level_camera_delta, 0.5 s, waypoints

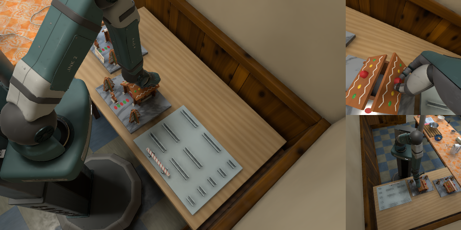R -48 864 579, -29 95 15, 88 21 42, 6, tips 15 32 124, 16 59 126, 6 45 63. Base. Camera 998, 7 89 45, 100 -8 0

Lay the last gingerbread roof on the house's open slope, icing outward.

R498507501500500500494t501511497i502488496m500500500 B500500500
